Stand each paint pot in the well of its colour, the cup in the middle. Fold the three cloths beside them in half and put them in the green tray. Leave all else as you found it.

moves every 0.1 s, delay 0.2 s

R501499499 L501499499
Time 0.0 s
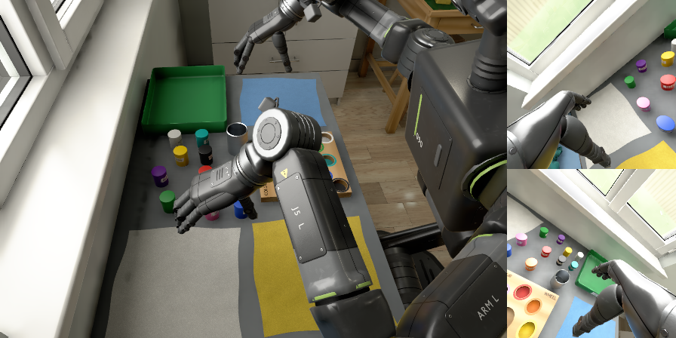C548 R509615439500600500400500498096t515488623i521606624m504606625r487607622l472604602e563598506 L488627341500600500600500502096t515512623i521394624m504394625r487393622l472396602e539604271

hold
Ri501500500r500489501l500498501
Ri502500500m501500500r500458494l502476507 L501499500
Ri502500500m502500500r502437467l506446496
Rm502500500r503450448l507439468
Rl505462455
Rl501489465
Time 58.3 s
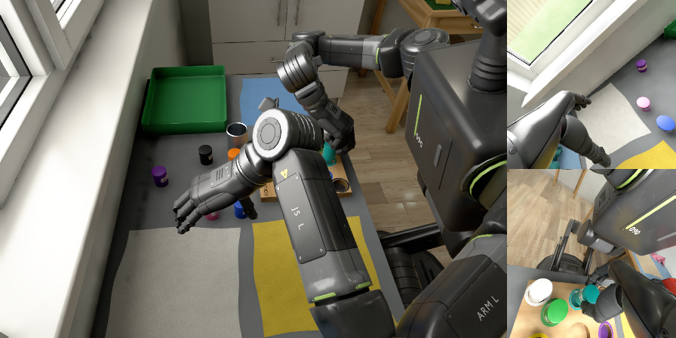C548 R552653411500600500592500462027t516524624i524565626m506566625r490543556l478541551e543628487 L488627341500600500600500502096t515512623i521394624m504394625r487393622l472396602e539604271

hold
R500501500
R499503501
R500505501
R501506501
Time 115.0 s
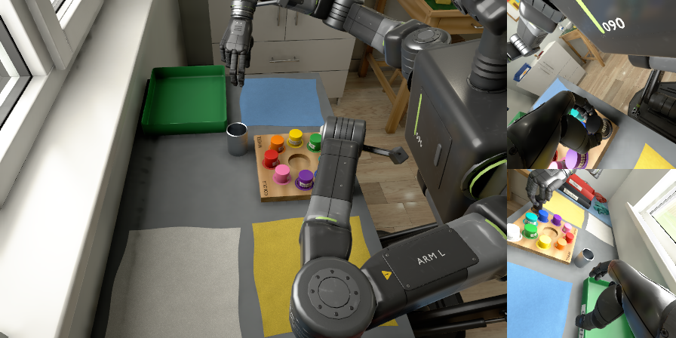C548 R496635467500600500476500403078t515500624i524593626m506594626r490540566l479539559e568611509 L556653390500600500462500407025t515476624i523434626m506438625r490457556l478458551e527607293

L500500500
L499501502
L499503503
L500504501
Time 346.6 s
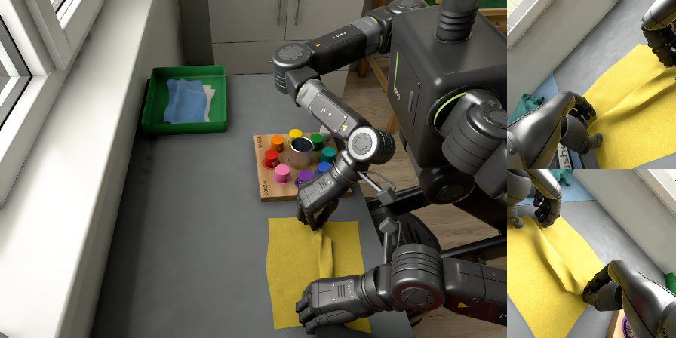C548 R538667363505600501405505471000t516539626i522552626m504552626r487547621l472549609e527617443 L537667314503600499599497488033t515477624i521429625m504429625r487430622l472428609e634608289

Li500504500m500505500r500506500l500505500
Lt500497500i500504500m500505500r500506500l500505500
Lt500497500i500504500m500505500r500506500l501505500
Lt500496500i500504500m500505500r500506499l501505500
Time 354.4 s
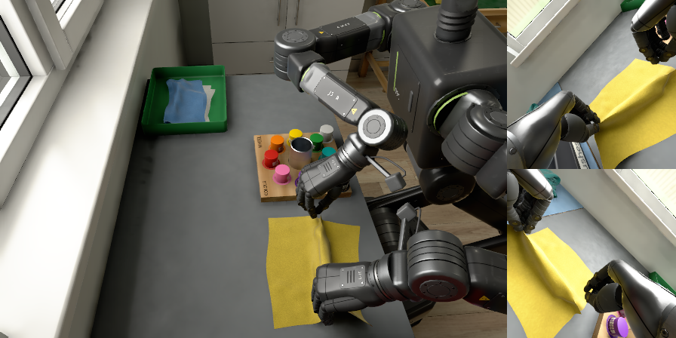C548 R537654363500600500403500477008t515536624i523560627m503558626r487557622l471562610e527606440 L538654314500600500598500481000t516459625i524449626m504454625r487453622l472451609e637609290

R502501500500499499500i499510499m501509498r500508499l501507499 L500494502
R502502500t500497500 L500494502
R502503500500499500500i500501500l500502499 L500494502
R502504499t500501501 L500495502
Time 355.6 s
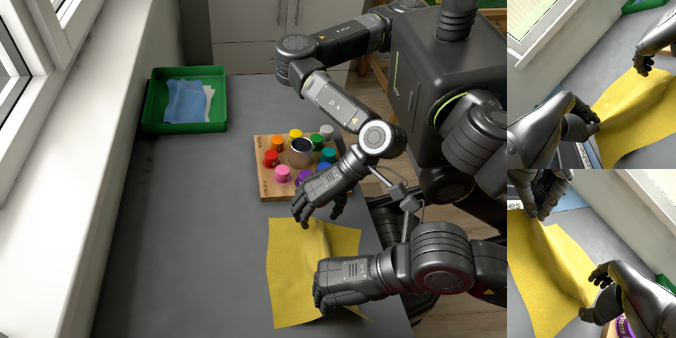C548 R539661361501600501404501473052t515513625i521581626m504580625r487581622l472583609e528610439 L538650315500600500598500481000t516459625i524449626m504454625r487453622l472451609e636608290

R501509501e502511499
R500507501e502514499
R500506501e502513499
R500504501e502508499
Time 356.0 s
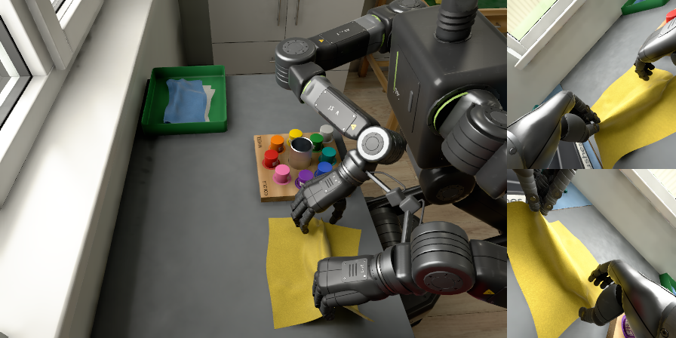C548 R540665361501600500404501473052t515513625i521581626m504580625r487581622l472583609e528614440 L538650315500600500598500481000t516459625i524449626m504454625r487453622l472451609e636608290

R500502501
hold
hold
hold
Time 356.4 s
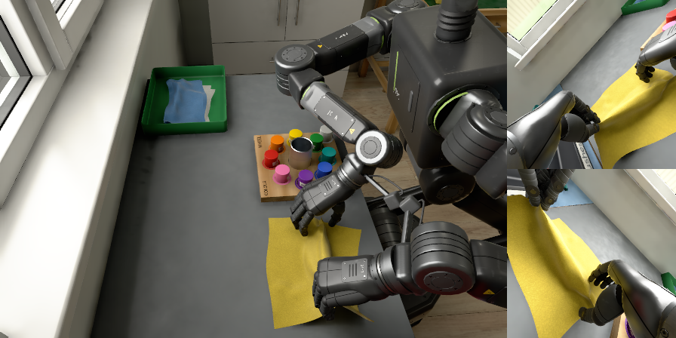C548 R539666361501600500404501473052t515513625i521581626m504580625r487581622l472583609e528616440 L538650315500600500598500481000t516459625i524449626m504454625r487453622l472451609e636608290

R501499501
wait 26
R500500499500499501500e502504497
R500500497e503507496
R500500496e504509496
R500500497e504509496 Le501504501
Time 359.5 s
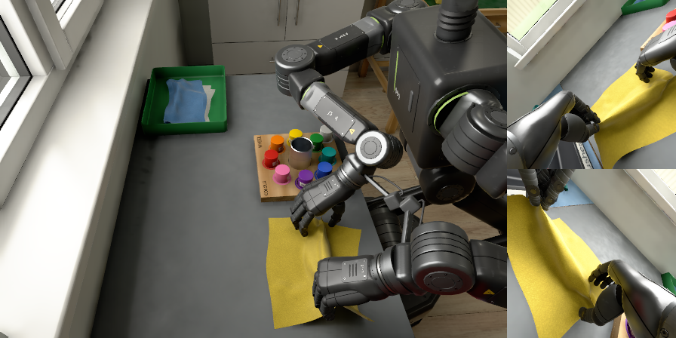C548 R539667360500600500404500472052t515513625i521581626m504580625r487581622l472583609e529618439 L538650315500600500598500481000t516459625i524449626m504454625r487453622l472451609e636608290

R500501499500500501500e503506497
hold
R500500501
hold
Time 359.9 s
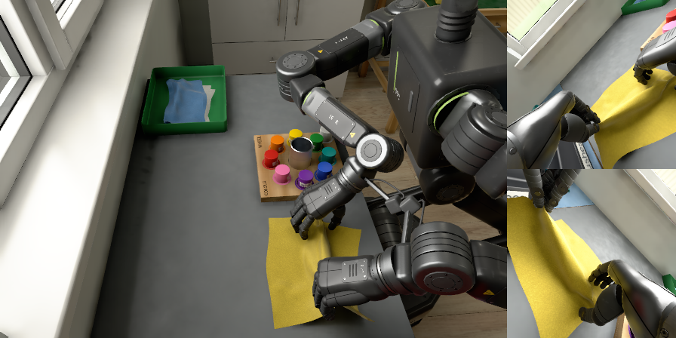C548 R539667359500600500404500472052t515513625i521581626m504580625r487581622l472583609e530620439 L538650315500600500598500481000t516459625i524449626m504454625r487453622l472451609e636609290

Rt500505500i500495500m500495500r500495500l500494500
hold
Ri500494500m500495500r500495500l500494500
Rt500505500i500494500m500495500r500495500l500494500
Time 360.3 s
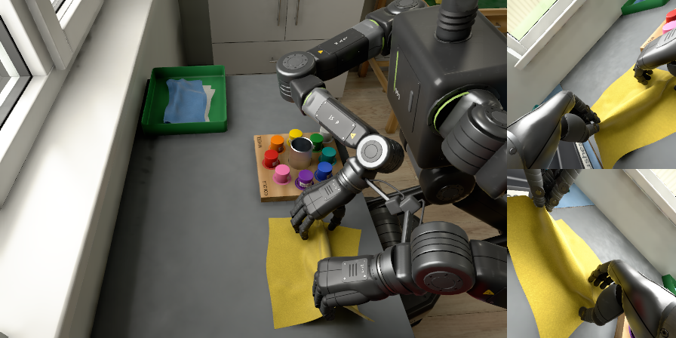C548 R539667359500600500404500472048t515514625i521578626m504578625r487578622l472579609e530620439 L538650315500600500598500481000t516459625i524449626m504454625r487453622l472451609e636609290

Rt500505500i500493500m500495500r500495500l500494500
Ri500493500m500495500r500495500l500494500
Rt500506499i500493499m500495500r500495500l500495500
Rt500507499i500493499m500495500r500495500l500495500
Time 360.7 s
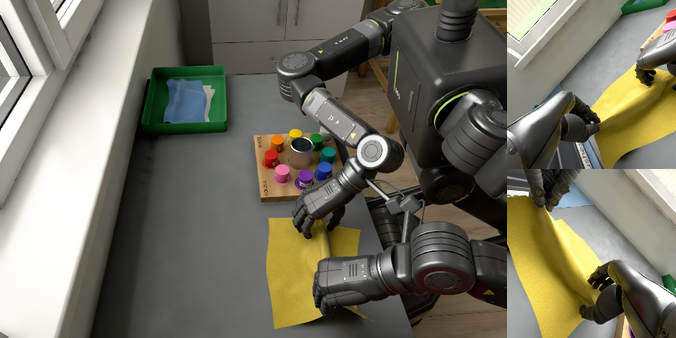C548 R539667359500600500404500472037t515518625i521569626m504570625r487571622l472571609e530620439 L538650315500600500598500481000t516459625i524449626m504454625r487453622l472451609e636609290

Ri500494500m500495500r500495500l500495500
Rt500505500m500495500r500495500l500495500
Rt500505500i500496500m500495500r500495500l500495500
Rt500505500i500494500m500495500r500495500l500495500
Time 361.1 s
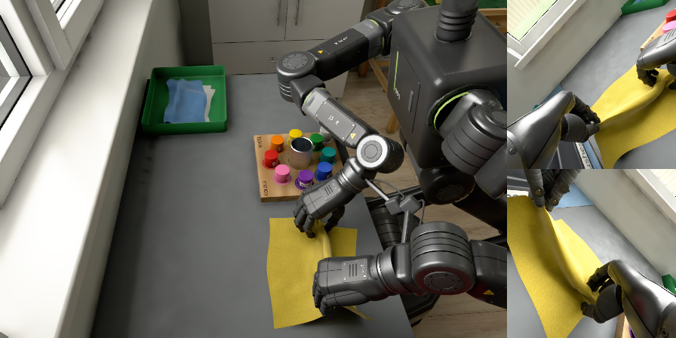C548 R539667359500600500404500472025t515524624i521562626m504564625r487565622l472565609e530620439 L538650315500600500598500481000t516459625i524449626m504454625r487453622l472451609e636609290

Rt500506500i500494500m500495500r500495500l500495500
Rt500506500i500494500m500495500r500495500l500495500
Rt500506500i499493500m500495500r500495500l501495500
Rt500507500i499493500m500495500r500494500l501495500
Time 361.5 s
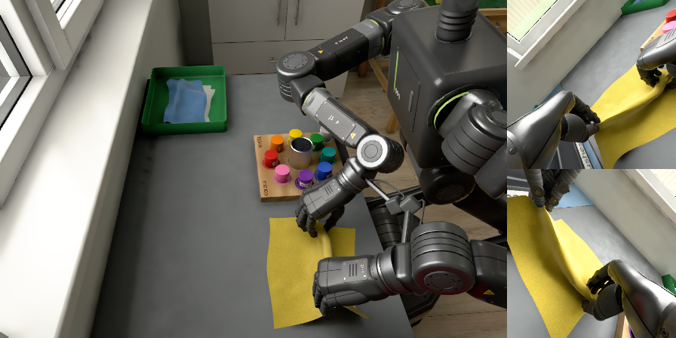C548 R539667359500600500404500472014t515528625i522556626m504558625r487558622l472558609e530620439 L538650315500600500598500481000t516459625i524449626m504454625r487453622l472451609e636609290

Rt500508499i500492498m500495500r500494500l500495500
Rt501508499m500495500r500494500l500495500
Rt501508499m500494499r500494500l500495500
Rt500507499m500494499
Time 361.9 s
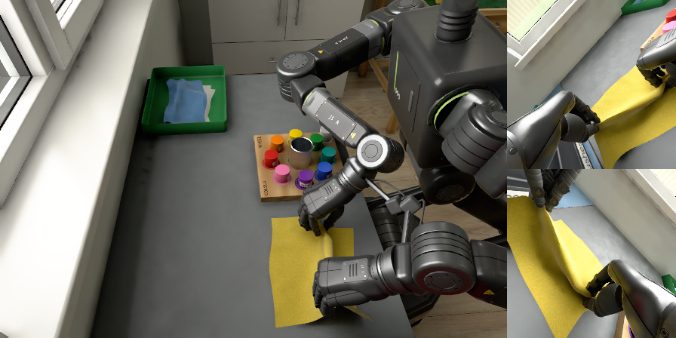C548 R539667359500600500404500472002t515534625i521549625m504553626r487551622l472552609e530620439 L538650315500600500598500481000t516459625i524449626m504454625r487453622l472451609e636609290

Rt500505499i499499500m500498499
Rt501510497i499495498m500497498
Rt501513496i499493497
hold
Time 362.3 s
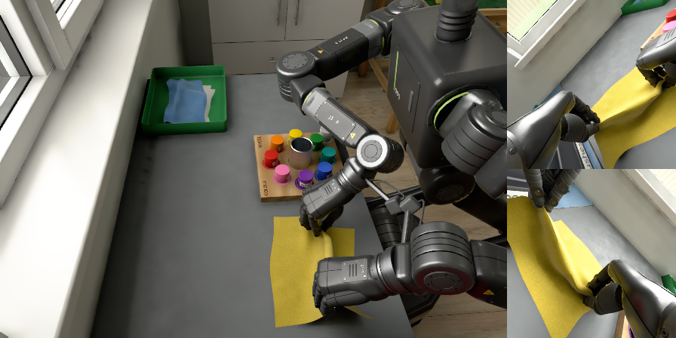C548 R539667359499600500404500472000t515535625i521550625m504551626r487548622l472549609e530620439 L538650315500600500598500481000t516459625i524449626m504454625r487453622l472451609e636609290

Rm501496498
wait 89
R500497501t501516495i499493497m500495498 L500498502
R500494502t502525491i498489495m500493497 L500497502
R499491502t504532486i497485493m501491496 L500496501
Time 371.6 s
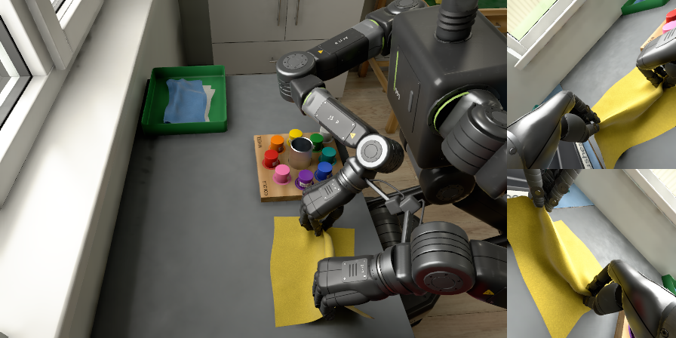C548 R539667359500600500404500472000t515535625i522548625m504551625r487547622l472549609e530620439 L538650315500600500598500481000t516459625i524449626m504454625r487453622l472451609e636609290

R499490502t504533486i498484493 L499495501
R498489502m501491495 L499494501
R497489502 L498494501
R497488502 L498494501
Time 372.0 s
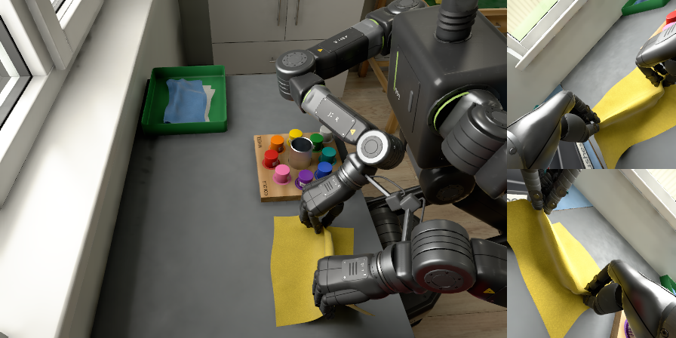C548 R539664360500600500404500472000t515536625i521549625m505550626r487547622l472549609e529619439 L537648315500600500598500481000t516459625i524449626m504454625r487453622l472451609e635609290

R497487502 L498493502
R496487502e498489500 L498491502
R496486502e497484501 L497490501
R495484502500501500500e497479501 L496489501
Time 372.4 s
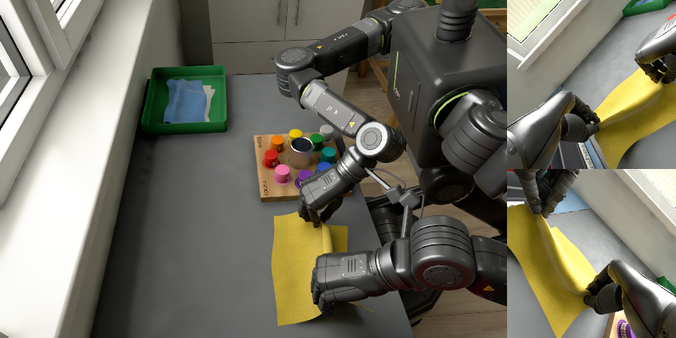C548 R537660360500600500404500472000t514536625i520550625m503550626r487547622l472549609e529617440 L537646315500600500598500481000t516459625i524449626m504454625r487453622l472451609e634609289

R495484502e497476501 L495488502
R494484502e497473502 L495487502
R493484502e498473503 L493485501
R492483502e499474503 L493486501
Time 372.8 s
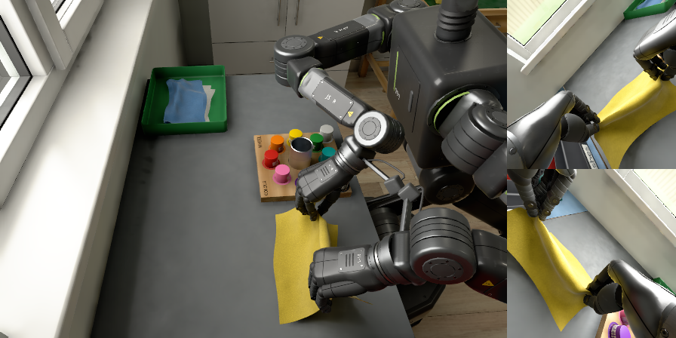C548 R535654361500600500404500473000t514536625i520550625m503550626r487547622l472549609e527609440 L535642315500600500598500481000t516459625i524449626m504454625r487453622l472451609e631609288

R491484502e500480502 L492486501
R491486502e500482503 L493488502
R491487501e501480503 L492488502
R490489501499501500500e501484502 L491489502
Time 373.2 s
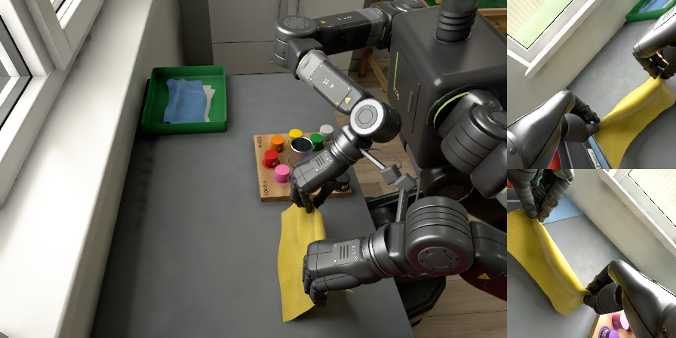C548 R532648361500600500404500473000t514536625i520550625m503550626r487547622l472549609e526599442 L532637316500600500598500481000t516459625i524449626m504454625r487453622l472451609e627608287

R490490502 L490490501
R489491502 L489492501
R488490502 L489492501
R488491501 L489492501
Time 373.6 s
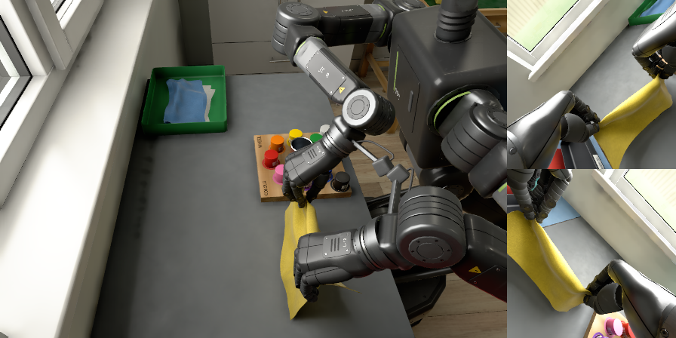C548 R528643361500600499404500474000t514536625i520550625m503550626r487547622l472549609e526593444 L528633316500600500598500481000t516459625i524449626m504454625r487453622l472451609e621607285

R488492501 L488493502
R488493501 L488494502
R488494501 L488494501
R488495501 L489494501
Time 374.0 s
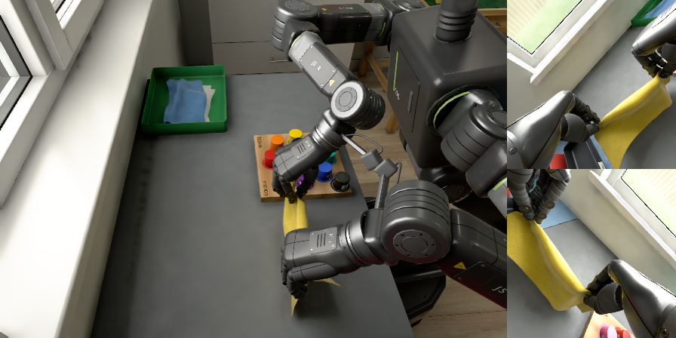C548 R522640361500600500404500474000t514536625i520550625m503550626r487547622l472549609e525591446 L522630316500600500598500481000t516459625i524449626m504454625r487453622l472451609e614605284

R489495501 L489495501
R490496502500501500500 L490495501
R492497501 L491496501
R492497501 L492497501
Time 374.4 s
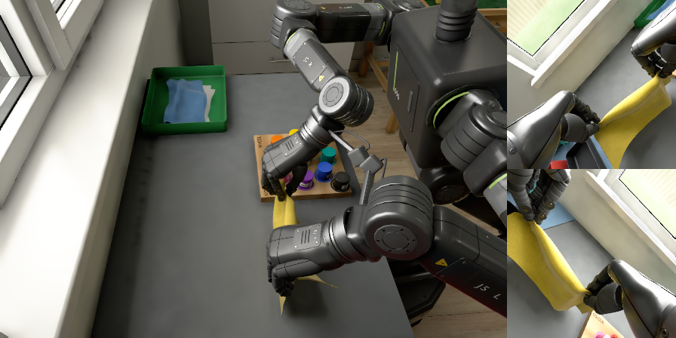C548 R516638361500600499404500474000t514536625i520550625m503550626r487547622l472549609e525591447 L517628316500600500598500481000t516459625i524449626m504454625r487453622l472451609e608604283

R493497501 L493497501
hold
hold
hold
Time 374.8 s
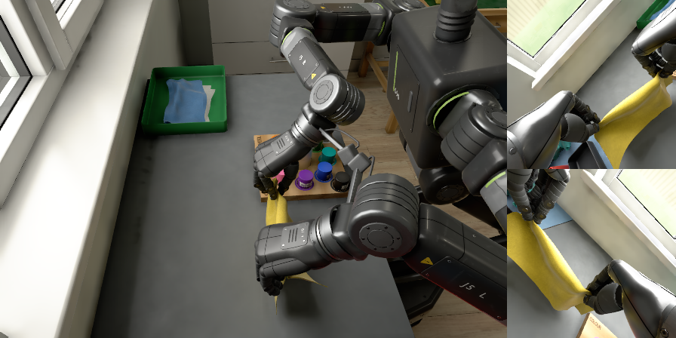C548 R513637361500600500403500474000t514536625i520550625m503550626r487547622l472549609e525591447 L513627316500600500598500481000t516459625i524449626m504454625r487453622l472451609e605603283

hold
hold
hold
hold
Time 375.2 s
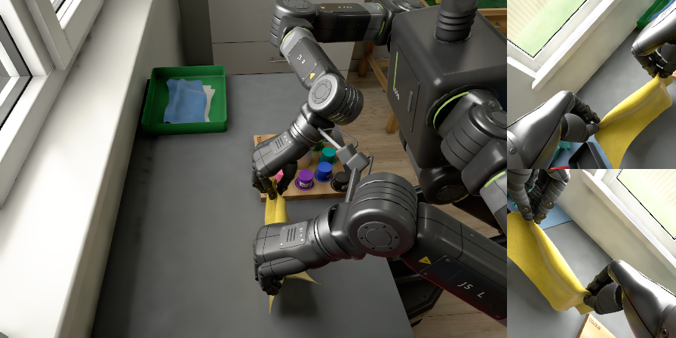C548 R513637361500600500403500474000t514536625i520550625m503550626r487547622l472549609e525591447 L513627316500600500598500481000t516459625i524449626m504454625r487453622l472451609e605603283

hold
hold
hold
hold
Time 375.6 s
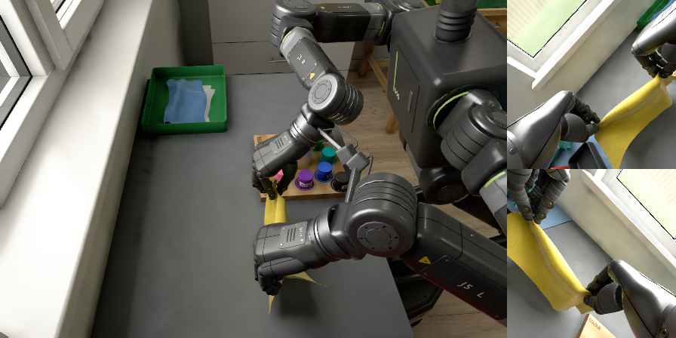C548 R513637361500600500403500474000t514536625i520550625m503550626r487547622l472549609e525591447 L513627316500600500598500481000t516459625i524449626m504454625r487453622l472451609e605603283

hold
hold
hold
hold
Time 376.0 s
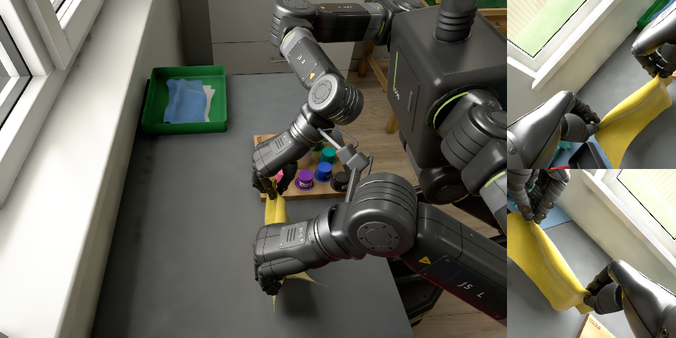C548 R513637361500600500403500474000t514536625i520550625m503550626r487547622l472549609e525591447 L513627316500600500598500481000t516459625i524449626m504454625r487453622l472451609e605603283

hold
hold
hold
hold
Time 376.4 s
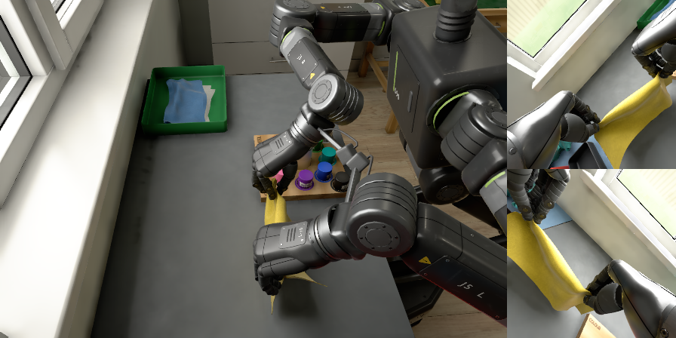C548 R513637361500600500403500474000t514536625i520550625m503550626r487547622l472549609e525591447 L513627316500600500598500481000t516459625i524449626m504454625r487453622l472451609e605603283

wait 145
R498500501 L497499501
R495500502500501500500 L494500501
R492501502500502500500 L492502501500501500500
R491502502500502500500 L491502501
R490503501500502501500 L489503501
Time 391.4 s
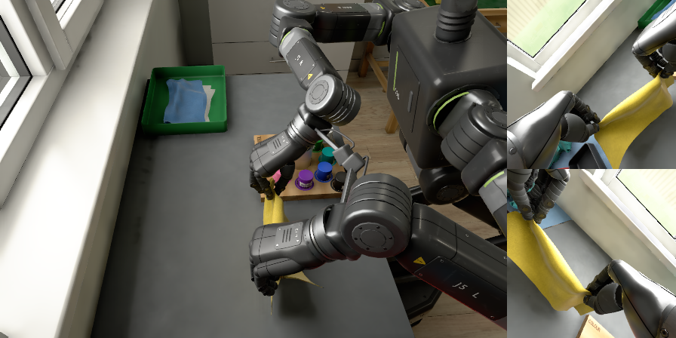C548 R511638362500600500403500476000t514536625i520550625m503550626r487547622l472549609e525592448 L511628316500600500598500481000t516459625i524449626m504454625r487453622l472451609e603603283

R489503502500503501500 L488503501500501501500
R489504501500503500500e501500497 L488504501
R488505501500503500500 L488505500
R488506501500503500500 L487506501500501500500
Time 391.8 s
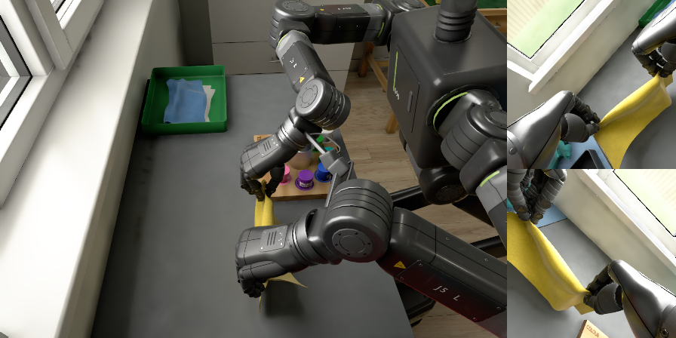C548 R506640362500600500402500479000t514536625i520550625m503550626r487547622l472549609e525593447 L506630316500600500598500479000t516459625i524449626m504454625r487453622l472451609e599603283

R488507501500504500500 L487507501
R489508501499504500500 L487509501499502500500
R489509501499503501500 L487510501
R489510501500503501500 L488510501500501501500
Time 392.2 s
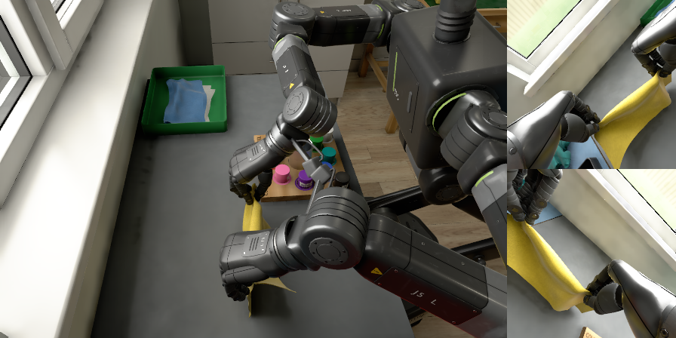C548 R501643362500600500401500484000t514536625i520550625m503550626r487547622l472549609e525594446 L501633316500600500598500478000t516459625i524449626m504454625r487453622l472451609e596603283

R490510501500503500500 L488510501500501501500
R491509501500503500500 L489510500
R492508501500503500500 L489509501500501500500
R492507501500503501500 L490509501
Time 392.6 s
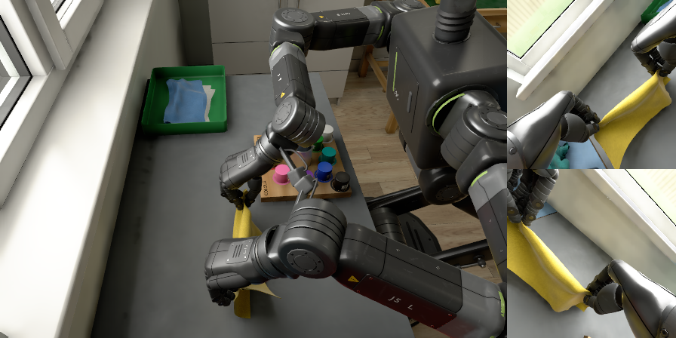C548 R496647362500600500401500488000t514536625i520550625m503550626r487547622l472549609e525597445 L495638316500600500597500476000t516459625i524449626m504454625r487453622l472451609e592603283

R493506501500503501500 L491508501
R495505501500503500500 L493508501500501501500
R496505501499502500500 L493506501
R496504501499502500500 L495505500
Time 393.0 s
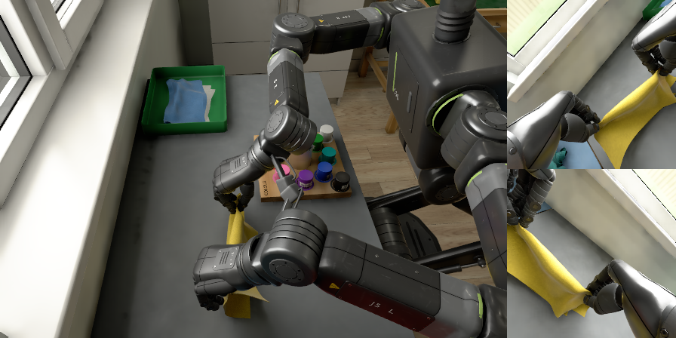C548 R493651362500600500400500492000t514536625i520550625m503550626r487547622l472548609e525599444 L491642316500600500597500475000t516459625i524449626m504454625r487453622l472451609e588603284

R497503502 L496504501e495497501
R499501501500501500500 L498502501499501500500
R500499501
L501499501500500500500
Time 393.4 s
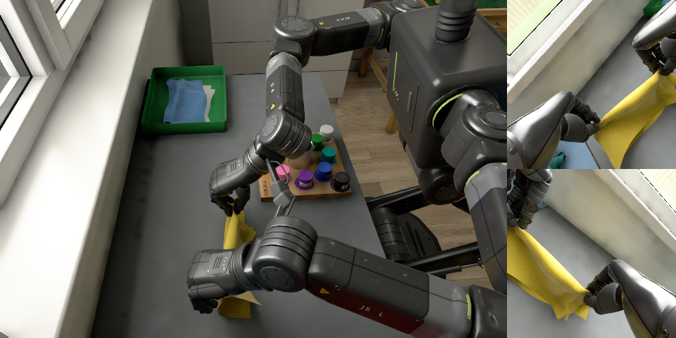C548 R491653362500600499400500495000t514536625i520550625m503550626r487547622l472549609e526600443 L488645316500600500597500474000t516459625i524449626m504454625r487453622l472451609e586603285

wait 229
L501499501
R499500501 L499501501
R497501501500499500500 L497503500
R496503500500498500500 L495504500
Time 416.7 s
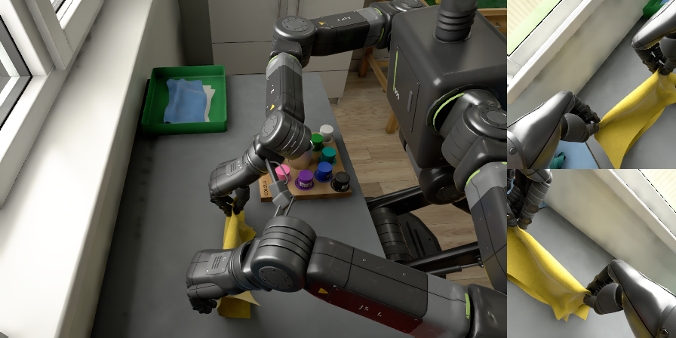C548 R491653362500600500400500495000t514536625i520550625m503550626r487547622l472548609e526600443 L488645316500600500597500474000t516459625i524448626m504454625r487453622l472451609e585603285

R495503500500498500500 L494505500
R494504500500498501500e500510498 L493506500
R493504500500497501500e500513498 L492507500
R493505500500497500500 L491508500
